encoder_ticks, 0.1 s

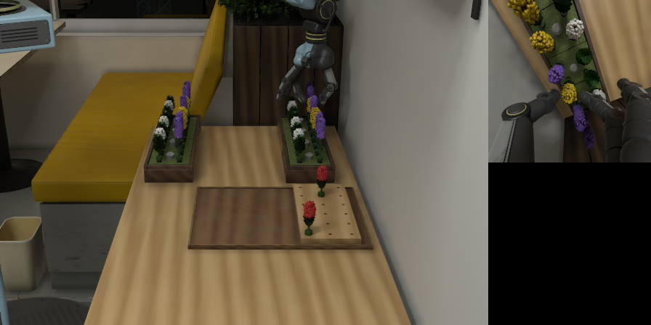R joints 19 77 27 53 -30 56 -118, 935 -111 154, -1 2 -100, -55 83 2, 32, tips 0 -29 176, 30 94 176, 0 26 179, -30 95 176. Torso joints 747. Base. Camera -224 -1707 780, 46 80 -39, 87 -50 0
2262,2926,2350,2649,1704,2686,708,32,0,-29,176,30,94,176,0,26,179,-30,95,176,747,0,0,2048

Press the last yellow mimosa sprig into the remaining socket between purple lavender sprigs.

2273,2887,2350,2705,1706,2674,720,37,0,-34,176,30,99,174,0,30,178,-30,100,173,747,0,0,2048
